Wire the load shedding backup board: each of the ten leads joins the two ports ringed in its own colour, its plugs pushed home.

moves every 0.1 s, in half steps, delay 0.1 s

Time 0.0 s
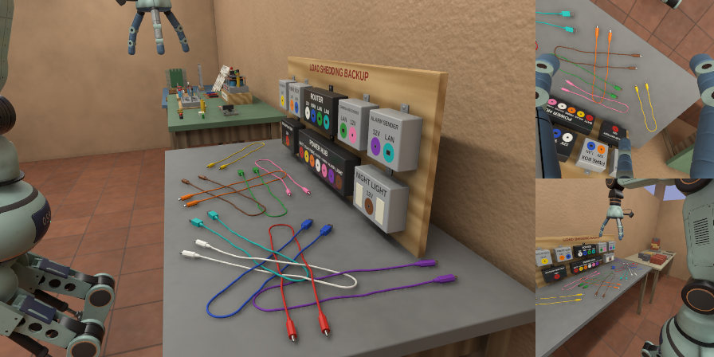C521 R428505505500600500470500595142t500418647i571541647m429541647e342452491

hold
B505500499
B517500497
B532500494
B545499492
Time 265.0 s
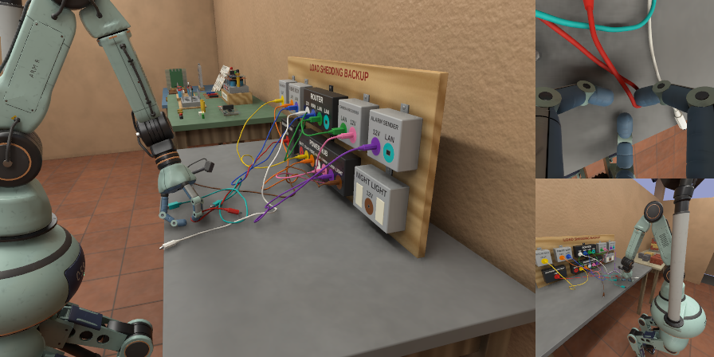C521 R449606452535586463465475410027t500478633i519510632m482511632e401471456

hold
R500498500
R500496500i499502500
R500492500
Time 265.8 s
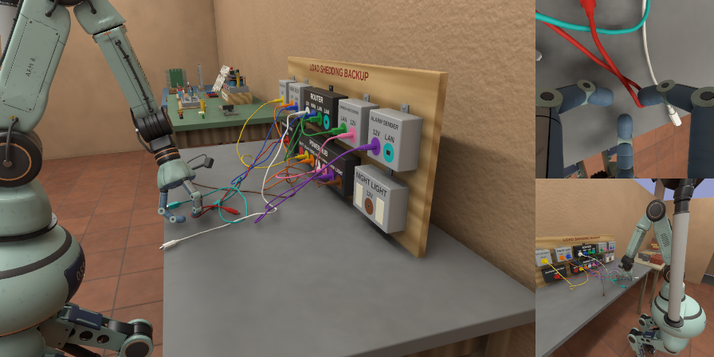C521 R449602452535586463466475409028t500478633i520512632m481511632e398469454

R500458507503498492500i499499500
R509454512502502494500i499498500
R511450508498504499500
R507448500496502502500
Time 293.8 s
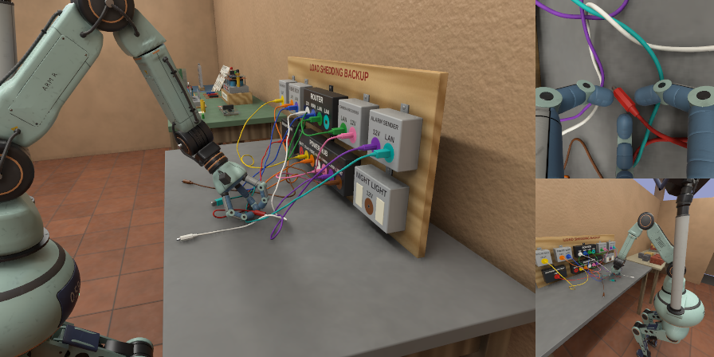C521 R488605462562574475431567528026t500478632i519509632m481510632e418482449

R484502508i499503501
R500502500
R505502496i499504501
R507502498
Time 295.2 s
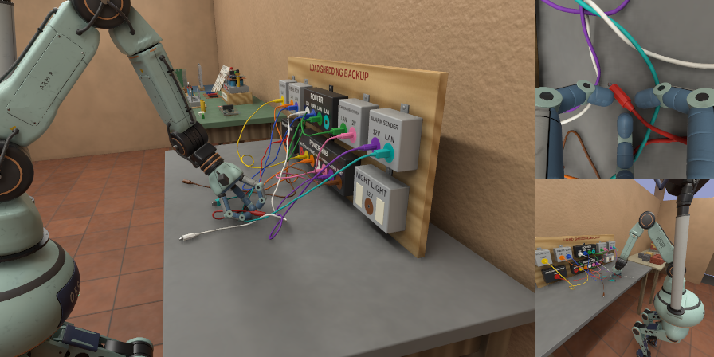C521 R488605461564575481429567521025t500478632i516511632m482511633e418480447

Ri504502502
hold
hold
Rt500501500i503501502m501499499
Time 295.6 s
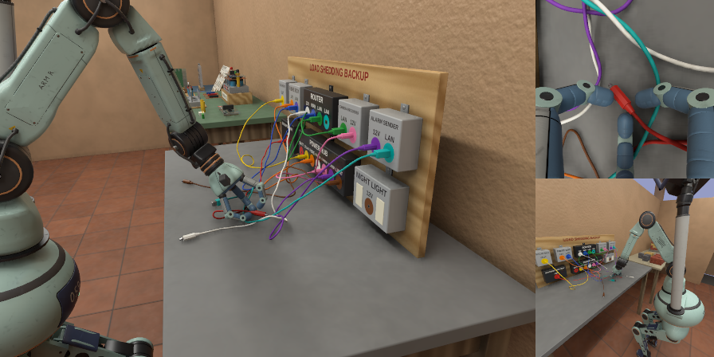C521 R488605461564575482428567521026t500478632i517511632m482511633e418480447

R501504498t500505500i498498501m504497500
R501506498i497497501
Rt500504500m504498500
R503506500t500504500i496498500m505498500
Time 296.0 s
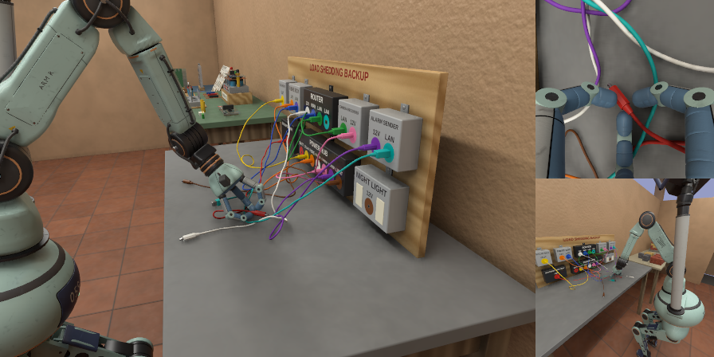C521 R488606461564575482428567521017t500483632i515507632m485508633e418480447

Ri495498500m505498500
Rt500504500
Rt500504500i495499500m505498500
Rt500504500i495499500m505498500
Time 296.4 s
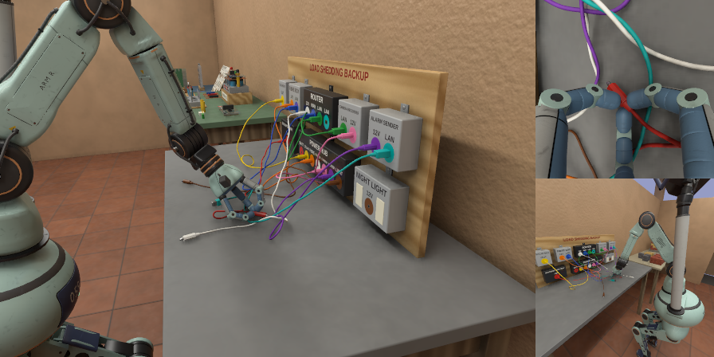C521 R488606461564575482428567521007t500488632i511504632m490505633e418481447

Rt500502500m502500500
Rt500502499i496500498m504499498
Rt500504498i494498496m507497495
R500500500
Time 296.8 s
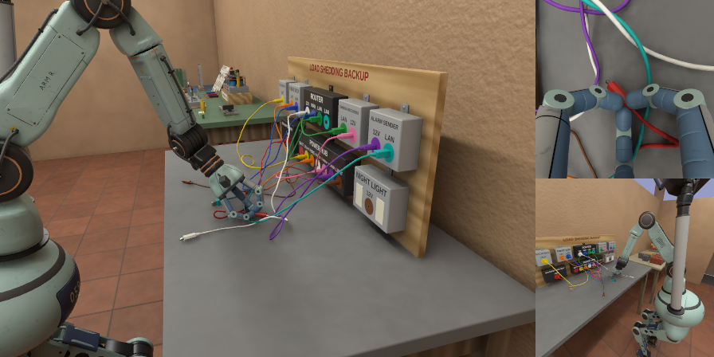C521 R488606461564574482429567521005t500490632i510504633m490505634e418481447

R501494498
R501486498
R500472500i494498496
R500466500
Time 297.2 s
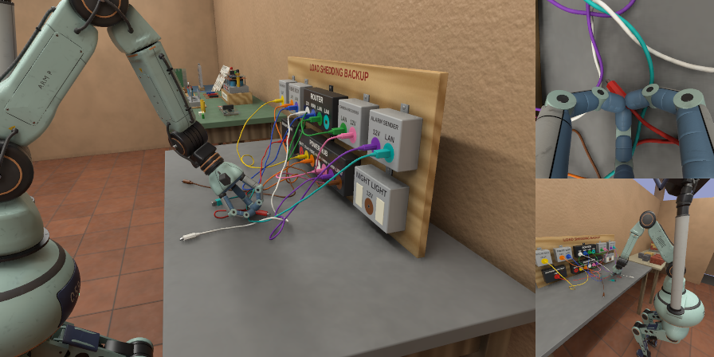C521 R488604461564574482429567521003t500492631i510504633m491504633e417480446

R500476500
hold
hold
hold
R499478502502500497500t500503498i491497494m509496494
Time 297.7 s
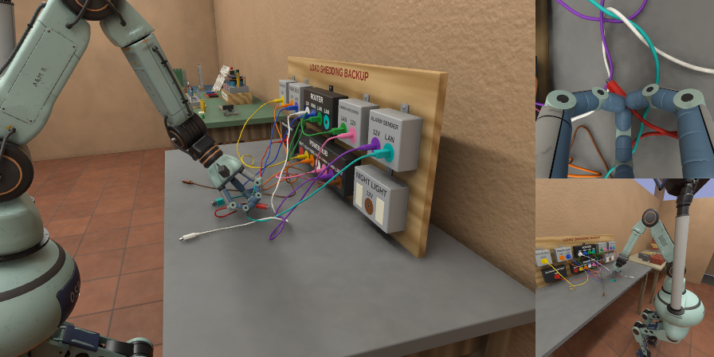C521 R488600461564574482429567521003t500492631i510504633m491504633e414477444

R495458506505498494500t500505497i489495492m511495492
R482448524503492492500i488495492m512495491
R469448545502486494500
R458456566500480497500
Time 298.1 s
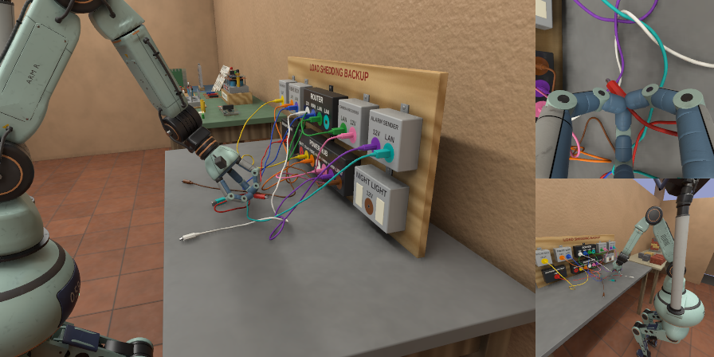C521 R486591465568572486431569520002t500493630i509503633m491504633e407471441

R454464585498476499500
R457472598498474499500t500504498
R469478602498474499500
R477484608498472499500
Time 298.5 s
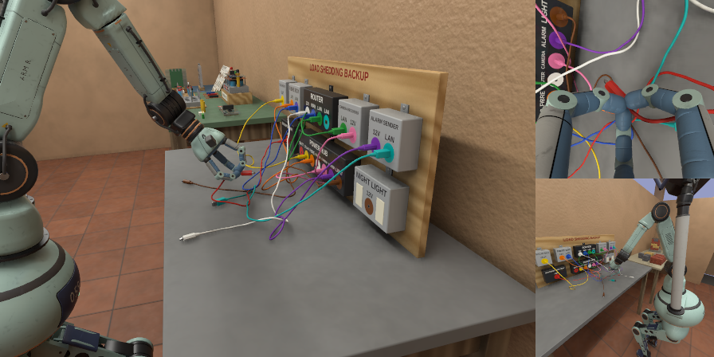C521 R477584481570571496430571508001t500493630i509503633m491504633e401469442

R482492611497472498500
R485496611497472498500
R487500608497474498500
R498506606497476498500
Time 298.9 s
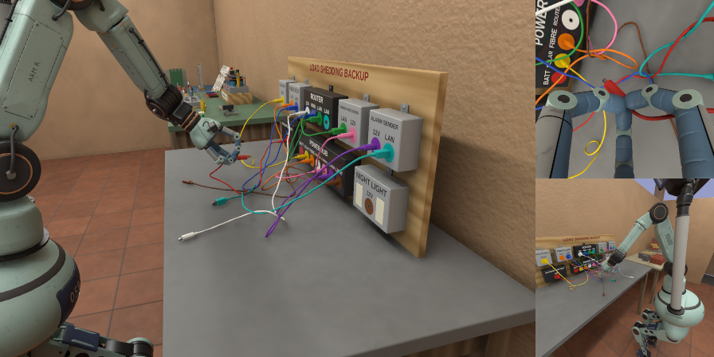C521 R473581506571570509431572492001t500493630i509503633m491504633e401472449

R512514601500482497500
R531520583502492497500
R544522565505498496500
R552520544
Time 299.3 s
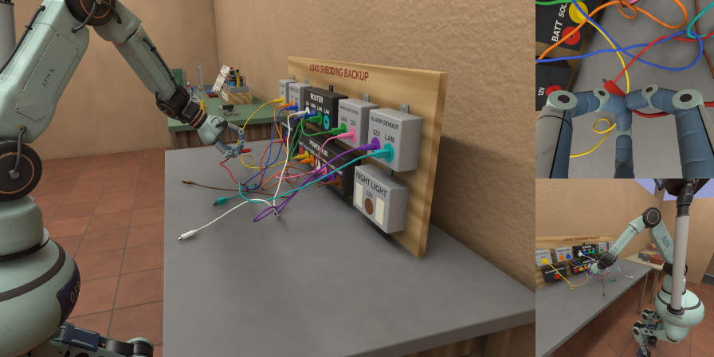C521 R476584528571569516434573482001t500493630i509503633m491504633e405479461

R557518530
R556514522501500498500
R557512517
R556508515
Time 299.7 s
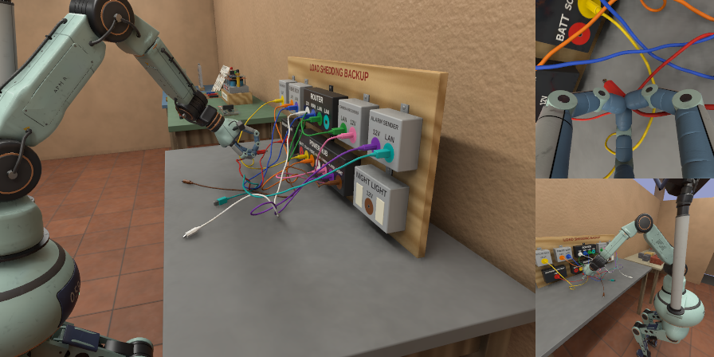C521 R487588535571568517434574483001t500493630i509503633m491504633e411487467

R556506512
R551502508
R551502505
R545502503
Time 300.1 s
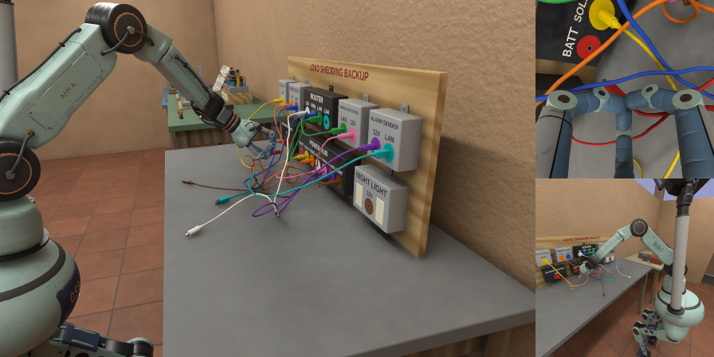C521 R499590538572568517434574483001t500493630i509503633m491504633e416493470

R543502502
R537502500
R530502500
R517502500
